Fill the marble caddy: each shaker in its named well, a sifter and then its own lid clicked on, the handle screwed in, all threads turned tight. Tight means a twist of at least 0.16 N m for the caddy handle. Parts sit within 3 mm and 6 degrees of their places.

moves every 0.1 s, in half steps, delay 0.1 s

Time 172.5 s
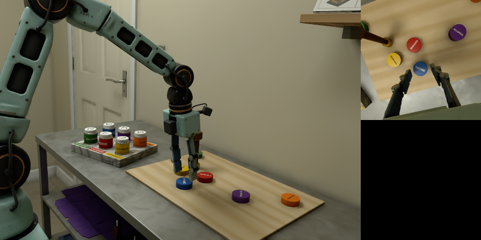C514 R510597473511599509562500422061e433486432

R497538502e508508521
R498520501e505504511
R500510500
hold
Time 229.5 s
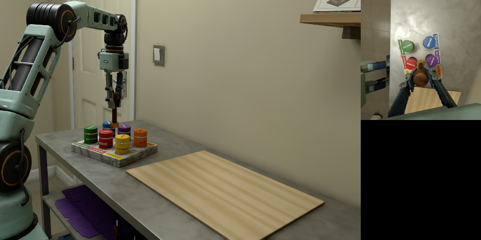C514 R444566544499600500545500589029e424496458

R503546501
R500544500
R500534500
R500518500
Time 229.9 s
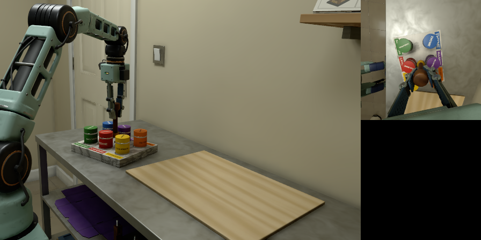C514 R444575544499600500545500589029e424497458

hold
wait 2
R499500498
R499502498
R499508498
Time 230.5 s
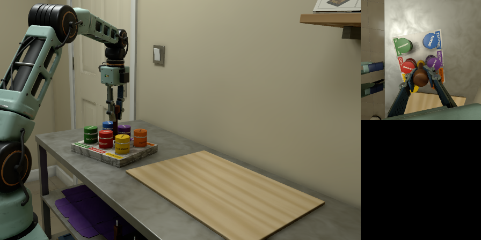C514 R444576544499600500545500589029e424497458

R500512500
R500518500
R500520500
R500514500
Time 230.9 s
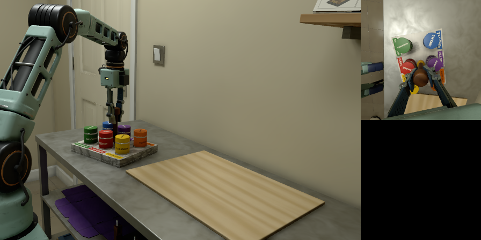C514 R444580544499600500545500589029e424497459

hold
hold
R499502498500546500500
R499502498500592500500
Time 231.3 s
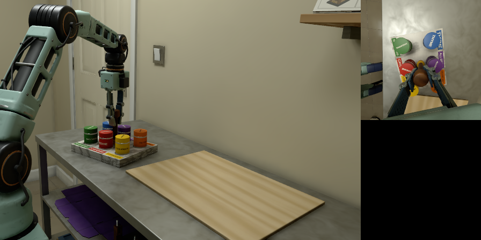C514 R444580544499600500549500587029e424497459

R499502498498606501500
R499502498498606501500e475502509
R497502499498608501500
R498502501498612501500
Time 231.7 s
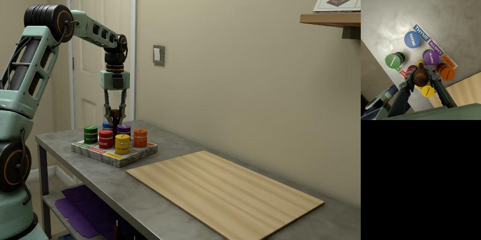C514 R444580544500600500597500526029e419497460

R498502501498610501500
R498502501498608501500
R498502501498608501500
R499502503498610501500
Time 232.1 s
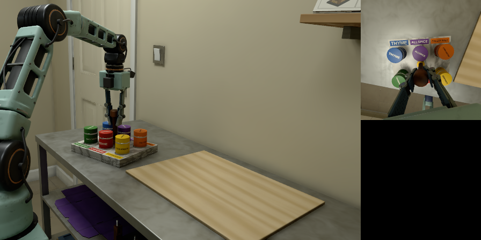C514 R444580544500600500584500446029e415498462

R499502503499610503500
R499502503501608502500
R501502502500608500500e477508509
R502502503500610500500
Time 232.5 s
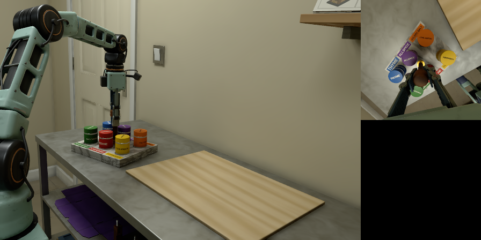C514 R444581544500600499516499401029e411499464

R502502503500608500500
R502502503500610500500
R504502502500610500500
R503502501500608500500
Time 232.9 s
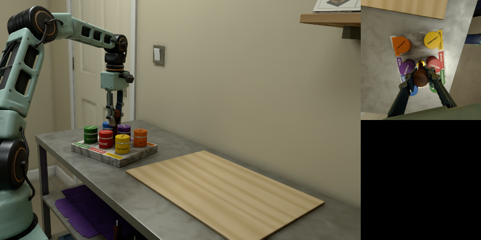C514 R444581544499600500439499421029e407501465

R503502501500608500500e476510510
R503502501500602500500
R503502501500562500500
R503502501500522500500
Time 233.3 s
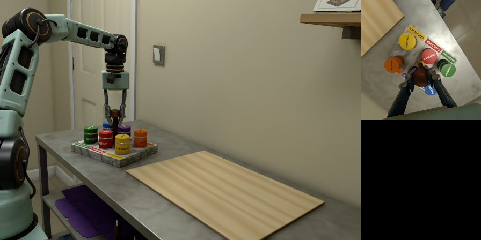C514 R444581544500600500401500484029e403502467

hold
hold
R503500501
R503500501501500502512
hold
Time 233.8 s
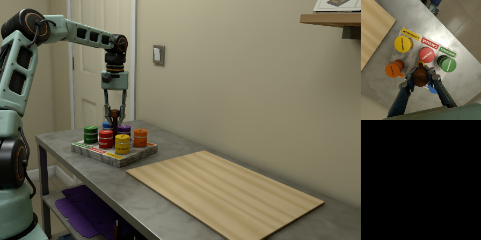C514 R444581544500600500401500488029e403502467

hold
hold
R500498500500492500500
R500498500499454498500
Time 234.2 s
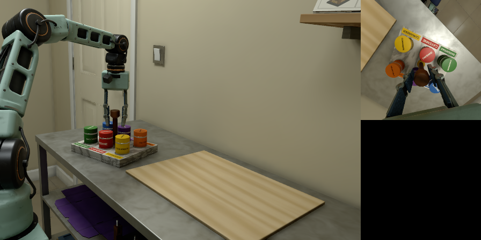C514 R444581544499600500401499488045e403502467

R500500500499414498500
R500500500500398500500
R499500498500394500500
R499500498502394499500
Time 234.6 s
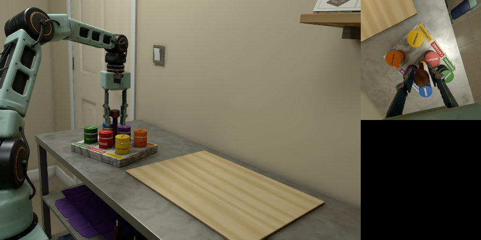C514 R444580544500600500427499431045e407500465

R500500500500394500500
R500498500500392500500
R498500501500394500500e513496494
R499500498500396500500
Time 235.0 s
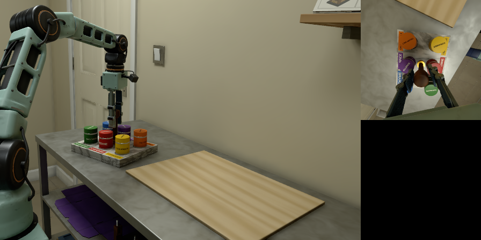C514 R444580544500600500499500400045e411499463

R500500500500392500500
R500500500500392500500
R500500500500392500500
R500500500499396498500
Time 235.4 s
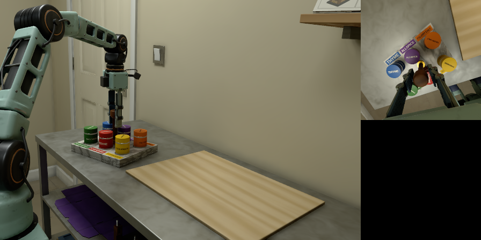C514 R444580544500600500572500431045e415498462

R502500499499392498500
R500500500500394500500
R500500500500394500500
R500500500500392500500
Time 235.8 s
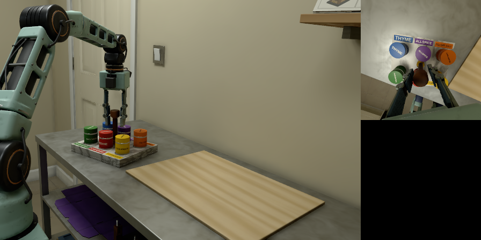C514 R444580544500600500600500505045e420497460

R500500500500394500500e511500495
R502500499500394500500
R500500500500394500500
R500500500499394498500
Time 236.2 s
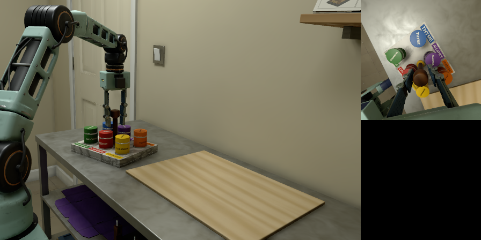C514 R444580544500600500566500575045e423497459

R500502500499392498500
R500502500500392500500
R500500500500394500500
R500500500500392500500
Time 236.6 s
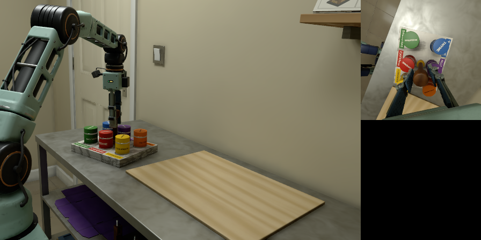C514 R444581544500600500489500599045e427497458

R500500500500402500500
R500500500500440500500
R500500500500478500500
hold
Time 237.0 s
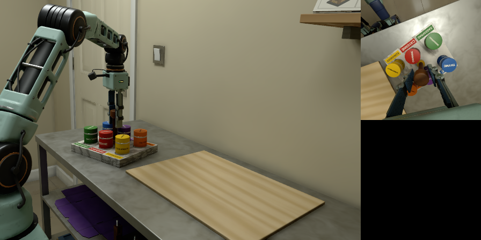C514 R444581544500600500437500578045e430498458

R500500500500502500474
hold
hold
hold
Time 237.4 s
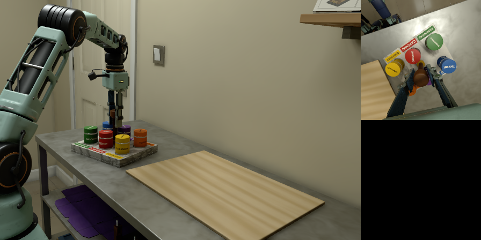C514 R444581544500600500437500578033e430498458

hold
hold
R500500500500506500500
R500500500500544500500
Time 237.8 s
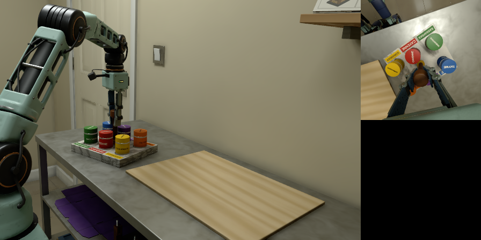C514 R444581544500600500438500578029e430498458

R502500499500584500500
R500500500500602500500e476496503
R500500500500604500500
R500500500501606502500
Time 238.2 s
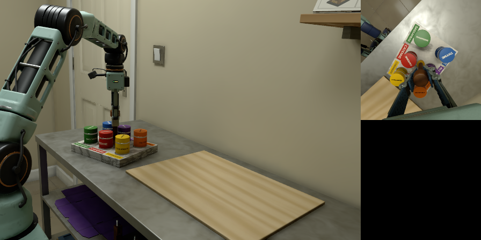C514 R444581544500600500495500600029e426497459

R500500500503604501500
R500500500502604499500
R500498500502604499500
R500498500502606499500
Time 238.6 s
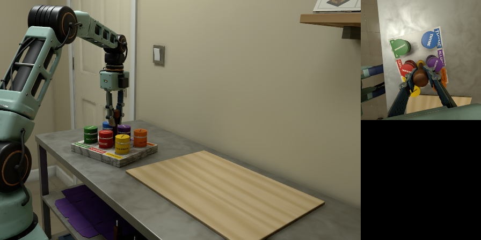C514 R444581544500600500567500574029e422497460

R501498502502606499500
R501498502502606499500e477500505
R500498500502604499500
R500498500502604499500
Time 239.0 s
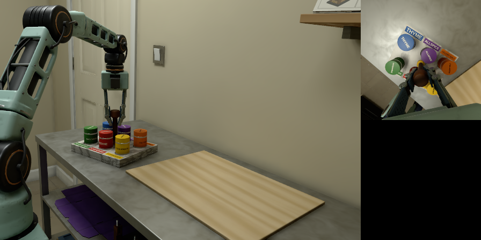C514 R444581544500600499600500503029e418498461

R501498502502604499500
R501498502502604499500
R501498502502606499500
R500498500502604499500
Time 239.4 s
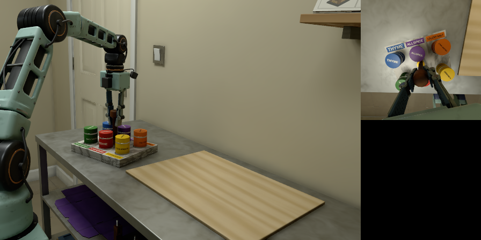C514 R444581544500600499572500430029e415498462

R500498500502604499500e475504506
R500498500500606500500
R500498500500606500500
R500498500500606500500
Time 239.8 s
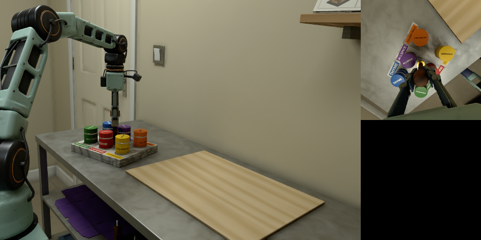C514 R444581544500600499501499400029e410499464

R500500500500604500500
R500500500500604500500
R500500500500604500500
R500500500500606500500e475508509
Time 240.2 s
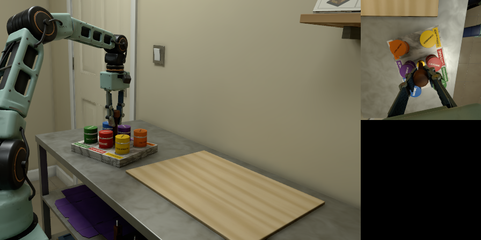C514 R444581544500600499429499429029e406501465

R500500500500606500500
R500500500500606500500
R500500500500596500500
R500498500500560500500
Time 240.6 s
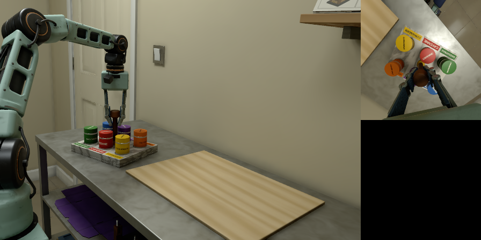C514 R444581544500600500400500501029e402503467

R500498500500522500500
hold
hold
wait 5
R500496500500500500512
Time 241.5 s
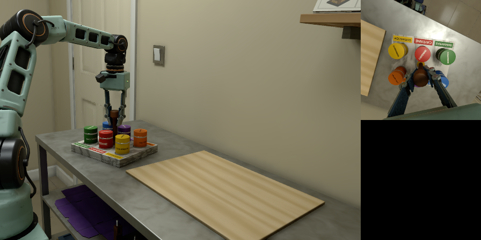C514 R444581544500600500402500519029e401503468

hold
hold
hold
R500502500500476500500
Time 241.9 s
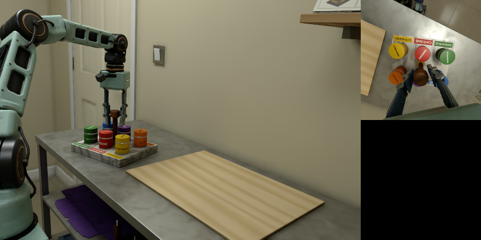C514 R444580544500600500402500519045e401503468

R500502500500434500500
R502500499500408500500
R500500500500396500500
R500500500500396500500e514494492
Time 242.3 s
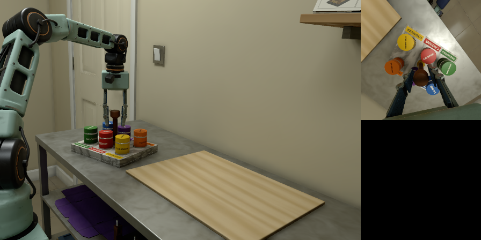C514 R444581544500600500409499458045e405501466

R500500500500396500500
R500500500500396500500
R500498500500394500500
R500498500500396500500
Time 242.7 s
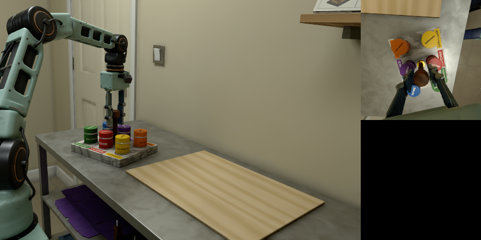C514 R444580544500600499466499406045e409500464

R500500500500394500500
R502500499500396500500
R500500500500396500500
R500500500500398500500
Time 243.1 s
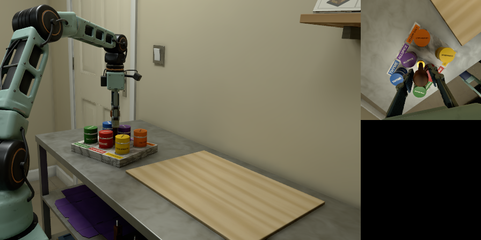C514 R444580544500600499543499410045e413498463

R500500500500394500500
R500500500500396500500
R500500500500396500500e511498495
R500500500500396500500
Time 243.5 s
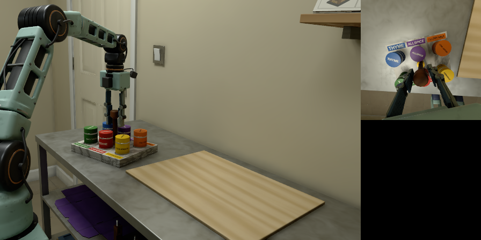C514 R444580544500600500595500468045e417498461

R500500500500396500500
R502500499500396500500
R500500500500396500500
R500500500500396500500
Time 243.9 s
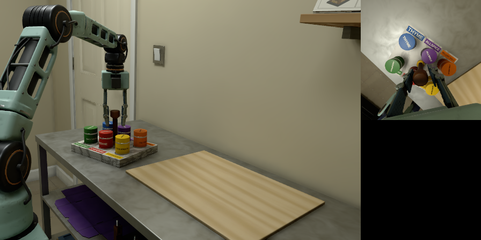C514 R444580544500600500589500546045e421497460

R500500500499398498500
R500500500502396499500
R500500500500396500500
R500500500500396500500
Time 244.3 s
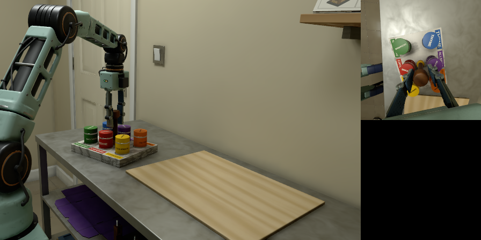C514 R444580544500600500531500595045e425497459

R498502501500396500500e511500498
R500500500500396500500
R500500500499396498500
R502500499499418498500
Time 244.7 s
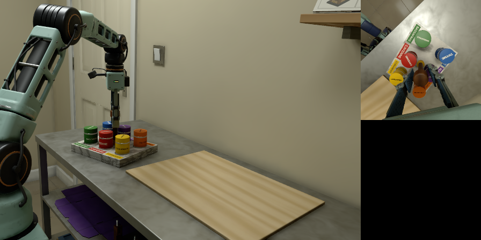C514 R444580544500600500453500588045e428497458

R500500500500462500500
hold
hold
R500500500500500500474
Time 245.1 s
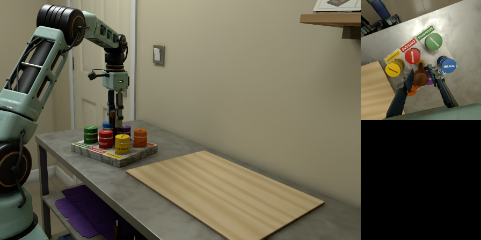C514 R444580544500600500439500579045e429497458

hold
hold
hold
hold
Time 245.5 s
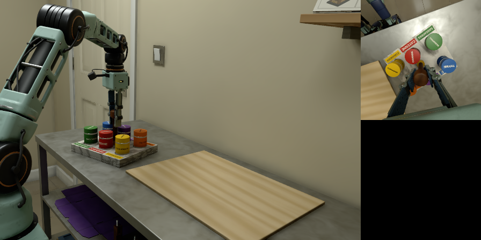C514 R444580544500600500438500579031e429498458

hold
R500500500500524500500
R500498500502568499500
R500498500502596499500
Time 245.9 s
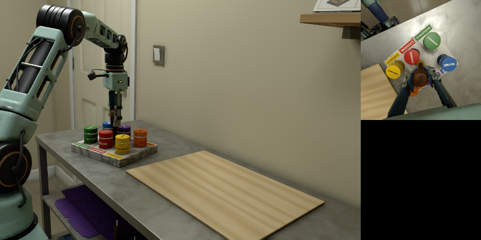C514 R444581544500600500459500591029e428497458

R500498500501604502500
R500498500501604502500
R500498500502604499500
R500498500502604499500
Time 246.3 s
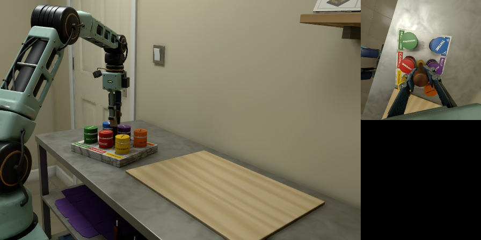C514 R444581544500600500536500593029e424497459

R500498500502606499500
R500498500502604499500
R500498500502604499500e477500505
R501498502502604499500
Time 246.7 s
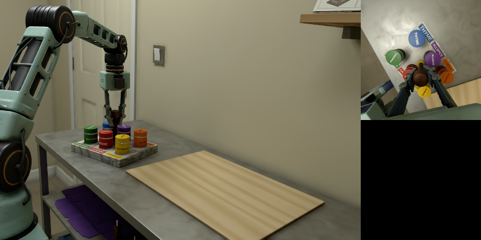C514 R444581544500600499592500539029e420497460

R501498502502602499500
R501498502502606499500
R501498502502606499500
R500498500502606499500
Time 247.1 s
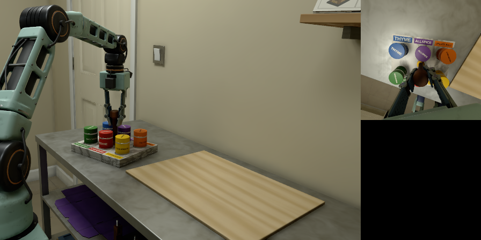C514 R444581544500600499592500461029e417498461

R500498500500604500500
R501498502500604500500e476504508
R500498500500604500500
R500498500500604500500
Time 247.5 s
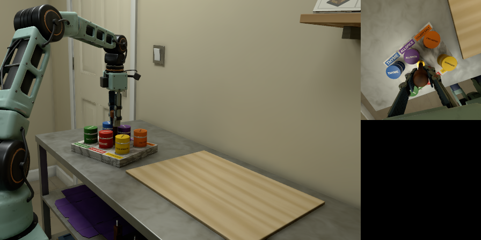C514 R444581544500600499537500407029e412499463

R500498500500604500500
R500498500500604500500
R500498500500604500500
R500498500500606500500
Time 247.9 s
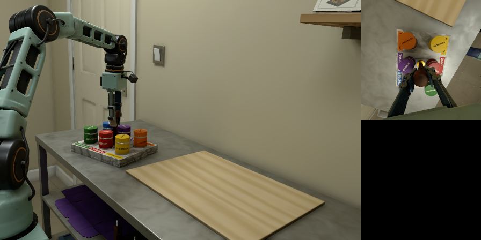C514 R444581544500600499460499408029e409500464

R500498500500606500500e476510508
R500498500500606500500
R500498500500606500500
R500498500500604500500
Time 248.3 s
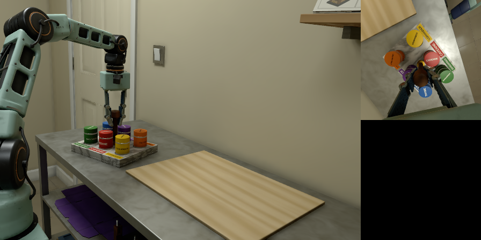C514 R444581544500600500406500465029e404502466

R500498500500606500500
R500498500500582500500
R500498500500540500500
hold
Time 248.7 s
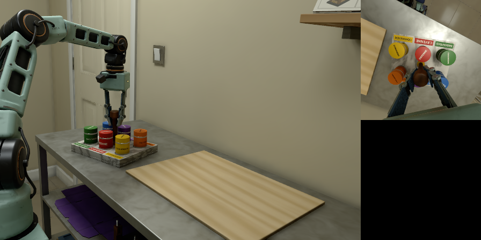C514 R444581544500600500402500521029e401503468

hold
R500498500500498500512
hold
hold
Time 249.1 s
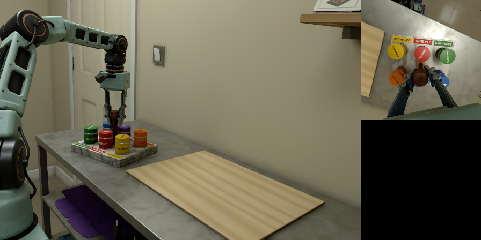C514 R444581544500600500402500521043e401503468

hold
R499500498500494500500
R499500498500456500500
R500500500500416500500e510492494
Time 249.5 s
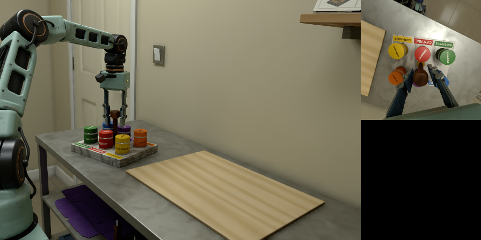C514 R444581544500600500400500508045e402503467

R503500501500398500500
R500500500500396500500
R502498499500394500500
R500500500500394500500
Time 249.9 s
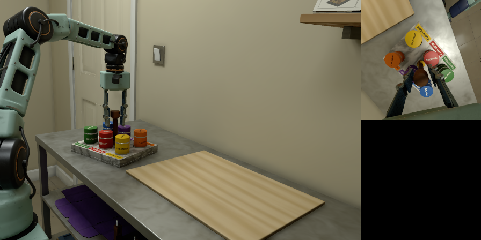C514 R444581544500600500425500434045e406501465

R500500500500398500500
R500498500500396500500
R500500500500394500500
R500500500500394500500
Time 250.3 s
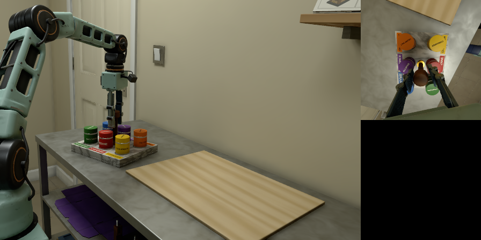C514 R444581544500600499494499400045e411499464

R500500500500394500500e513496494
R500500500500394500500
R500500500500396500500
R502500499500396500500
